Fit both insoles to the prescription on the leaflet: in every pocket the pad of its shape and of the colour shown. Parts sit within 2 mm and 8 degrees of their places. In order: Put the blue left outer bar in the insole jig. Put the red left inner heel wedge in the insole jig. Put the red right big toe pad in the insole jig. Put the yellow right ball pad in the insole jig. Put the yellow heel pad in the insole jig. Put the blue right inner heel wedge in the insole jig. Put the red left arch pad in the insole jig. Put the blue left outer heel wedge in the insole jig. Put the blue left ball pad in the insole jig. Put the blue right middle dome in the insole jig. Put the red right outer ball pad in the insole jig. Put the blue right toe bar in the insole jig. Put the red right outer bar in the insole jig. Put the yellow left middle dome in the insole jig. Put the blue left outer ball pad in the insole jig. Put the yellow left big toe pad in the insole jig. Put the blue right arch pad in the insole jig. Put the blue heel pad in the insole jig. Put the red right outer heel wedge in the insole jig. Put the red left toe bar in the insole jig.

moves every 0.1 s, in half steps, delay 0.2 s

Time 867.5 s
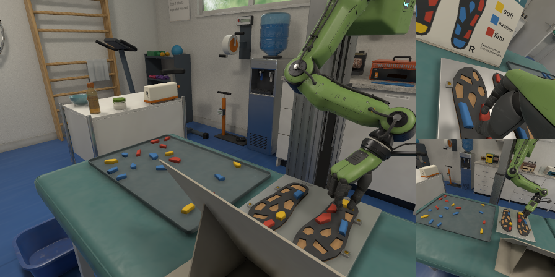C521 R582596382498600499402497481003t515533625i516558626m506544574r490541566e571527448

Rt500505500
R498502496t500505500i500496499
R495512478t500505500
R492520459t500504499i500497499
R495524469501500497500t500505498i501495498m500500498r500500498
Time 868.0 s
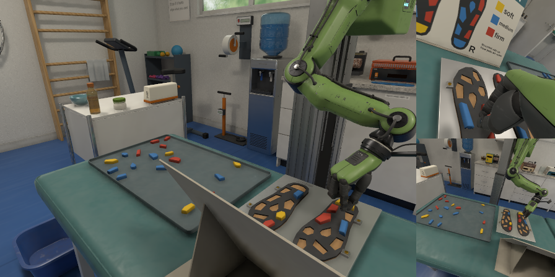C521 R581597380498600499402498481000t515539625i517551626m506544574r490541566e572527447

R497522490501500497500m500500497r500500497
R498516501t500505498m500500497
R498512501499500498500m500500497r500500497
R498508501m500500497r500501498
R500506500
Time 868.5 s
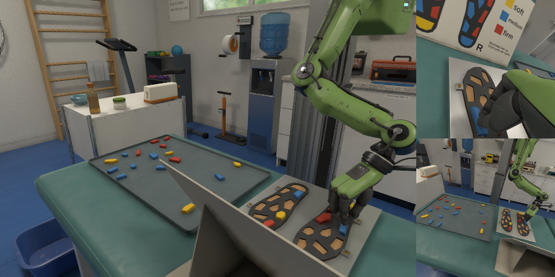C521 R580602376500600500402500481000t515540624i517551625m506544571r490541563e575528444

R499504503t501504499r500500499
R498502505
R496502506t500504499
Rt500506498i501494498
Rt501510496i502490496m500500499r500501499
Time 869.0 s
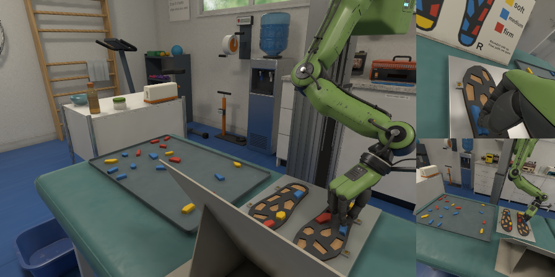C521 R580603377500600500402500481000t515540624i517551625m506544569r490541561e575528445

Rt501512496i502488496m500500497r500501498
R501496502r500501497
R500490500501500502500m500500497
R500482500499500503500m500501497r500501498
R503474505499498503500t501506498i500495498r500501498
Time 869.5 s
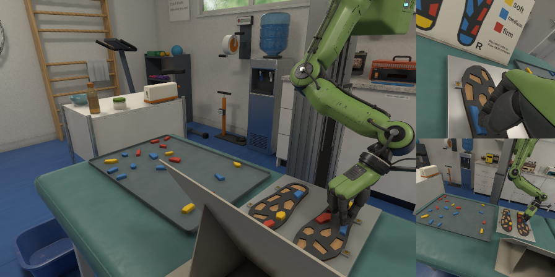C521 R580602377499600500402499481000t515540624i518549625m506544566r490542558e574528445

R506468529499498503500t501502499i500499500m500500501r500500501
R508464546499500503500t500502499i500500499m500499504r500498504
R507476535499500503500m500499506r500498505
Rt500504499m500500505r500499504
hold
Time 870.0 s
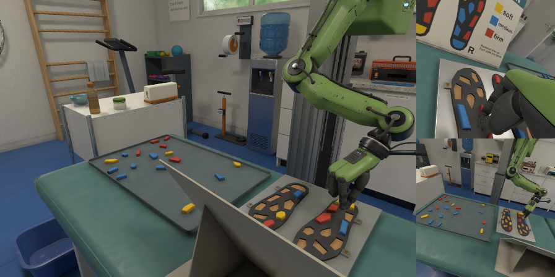C521 R581594384497600498402496480000t515538625i517549625m506544567r490541560e569526450

hold
R500500500m500500501r500500501
Ri500501500
hold
hold
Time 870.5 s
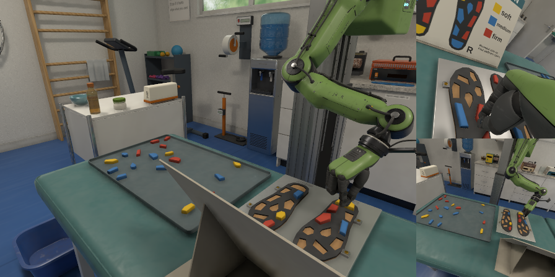C521 R581594384497600499402496480000t514538625i517549625m506544571r490541563e569526450

Rt500504498
R501500502
hold
Rt500505498i500500499
R487498505498490501500t500503499i500502500
R460496514494470501500t500496500i499510502m500500501r500499501
R444494522492458502500t500488500i498521502m500500503r500499503
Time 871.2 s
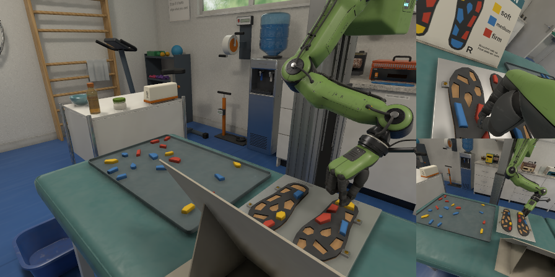C521 R581594384497600498402496479000t514538624i518549625m506544571r490541563e567525451

R441490526494456501500t500486500i497523502m500500503
R446488521497456499500t500490500i498514499
R449488519500458500500
R450488517504460500500t501500500
R450486517508460498500
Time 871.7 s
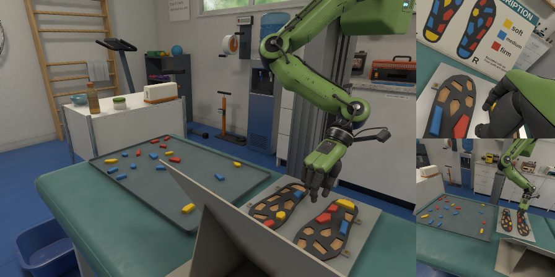C521 R566592390498600493418494444018t514524624i515570626m506544574r490540566e545503455

R457488513511466499500
R469490509511474499500
R479494506509484500500
hold
hold
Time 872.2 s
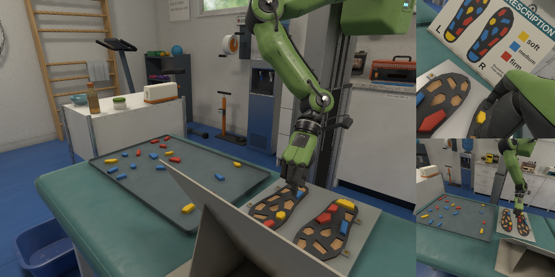C521 R555589393500600500439500421018t515525624i515570626m506544574r490540566e538481443

R499498503500500500500
Rt500501501
hold
Rt500501500 B498500496
R500500500 B494500484
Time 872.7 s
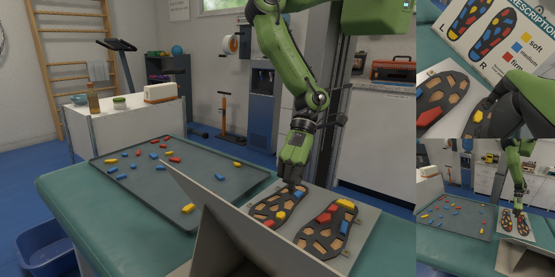C521 R554588394500600501440501420017t515525624i515570626m506544574r490540566e538480443

B488500466
B483501450
R496500505 B480501439
B478501435
B477501435
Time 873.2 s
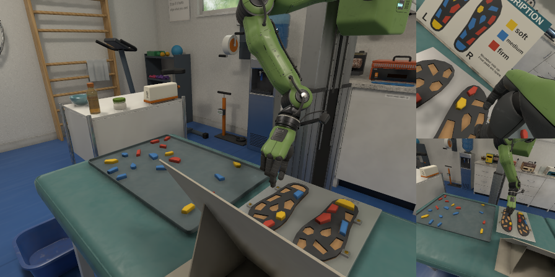C521 R539589409500600501432501427016t515526624i515570626m506544574r490540566e527480464

R502498499 B479501439
B483501449
B488501464
R503500496 B494500483
R504500495
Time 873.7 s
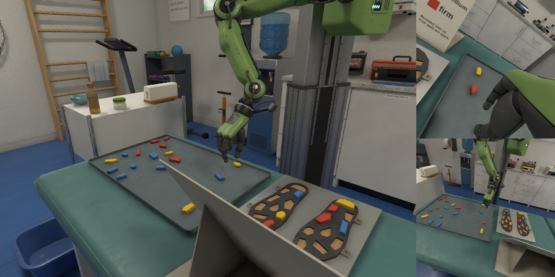C521 R515589444500600501417501444016t515526624i515570626m506544574r490540566e515480496

R504500495
hold
hold
hold
hold
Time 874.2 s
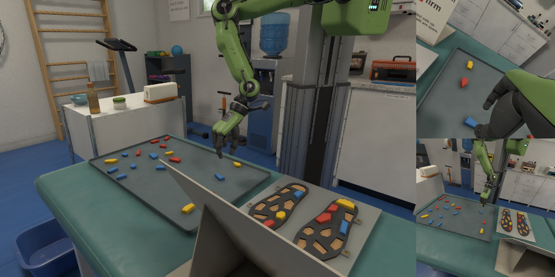C521 R514589446500600501417501445016t515526624i515570626m506544574r490540566e515480498

hold
R500502500
R500512500e500514500
R500528500e499528498
R500538500e499538498
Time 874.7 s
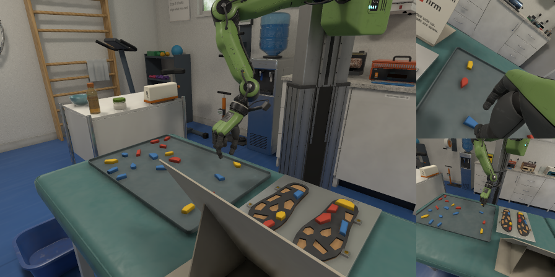C521 R514589446500600501417501445016t515526624i515570626m506544574r490540566e516482498

R502536499e498534496
R502524499e498524496
hold
hold
hold
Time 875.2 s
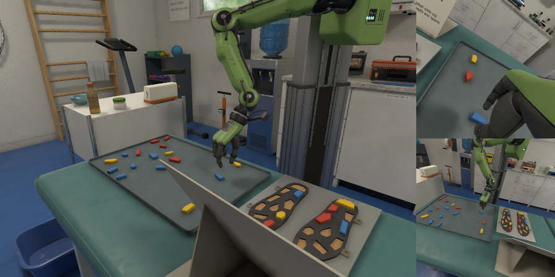C521 R514597446500600501417501445016t515526624i515570626m506544574r490540566e515489497

hold
R484522495498502501500
R470540490
R477540494498502501500
R487530496
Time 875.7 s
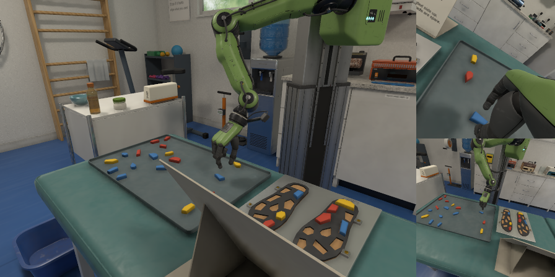C521 R511600445500600500416500446016t515526624i515570626m506544574r490540566e518496502

R493522495500500500500
R497518495
R499514498
R500508500
hold
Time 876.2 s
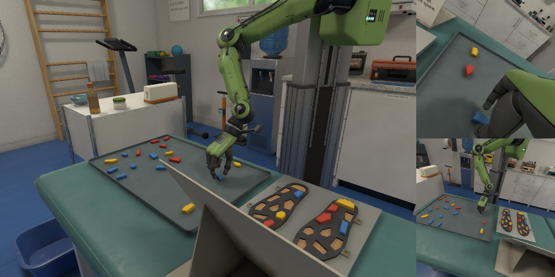C521 R509608444500600500416500446016t515526624i515570626m506544574r490540566e522504506

R501500497
hold
hold
Rt500503500i500496500
Rt500504500i500495500
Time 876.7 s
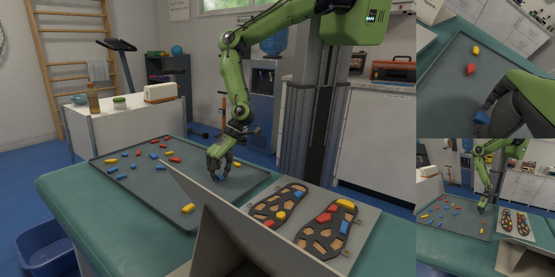C521 R508609444500600500416500446016t515526624i515570626m506544574r490540566e523505506

Ri500495500
Rt500504500i501495500
Rt500503500i501495500
Rt500503500i501495500
Rt500503500i500495500
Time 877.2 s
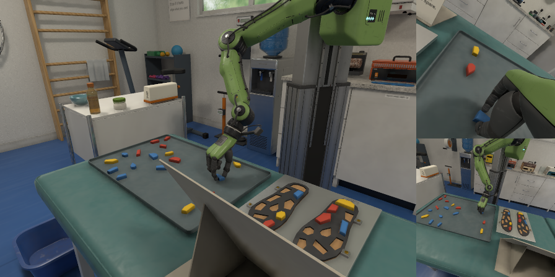C521 R508609444500600500416500446007t515531624i516563626m506544574r490540566e523505506

Rt499500500i500498499
Rt500504499i500494498m500500499r500500499
Rt501509497i502490496m500500497r500500497
Rt501512496i501489496
R501496502m500500497r500500497
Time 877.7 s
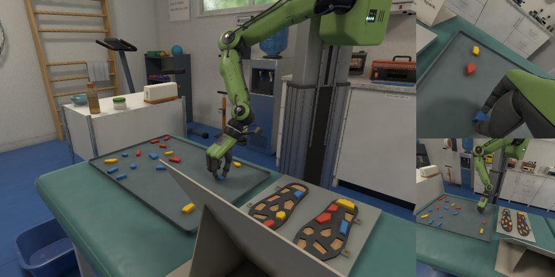C521 R508608444500600500416500446005t515532624i516560626m506544573r490540565e523505506

R501488502i501489497m500500497r500500497
R500480500498500501500m500500497
R500478500500498500500m500500497r500500497
R500484496504478498500
R499492494510458493500m500500497r500501497
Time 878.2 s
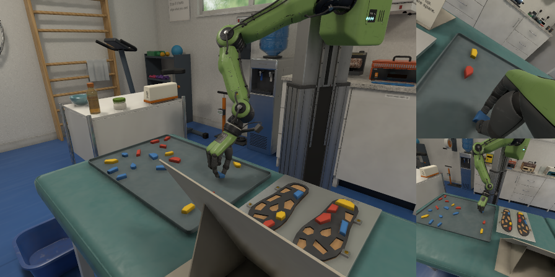C521 R509605444500600500416500445005t515532624i516559626m506544568r490540560e520500504

R502496495512450492500
R506496495512448492500
R508496494510448493500m500500497r500501499
R511496495507448492500
R512494496506448490500
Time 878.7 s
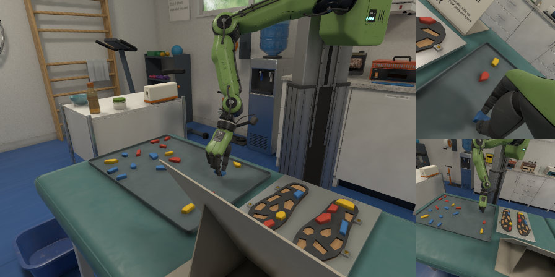C521 R510603442504599510449511415005t515532624i516559626m506544565r490541557e516491498

R514492497504448491500m500501499r500501499
R516492501503448492500
R517490502500450491500
R520488503497450490500
R522488507495450491500
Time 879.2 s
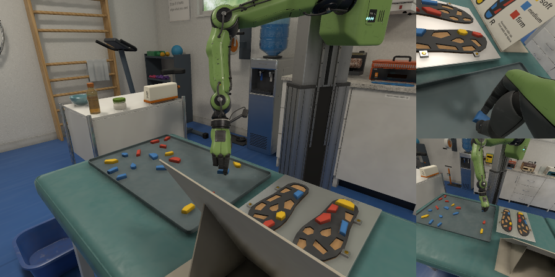C521 R514601442505599516497516401005t515532624i516559626m507545563r490543556e515486493

R520488508495458491500
R514490506495470494500
R509496504496484497500
hold
hold
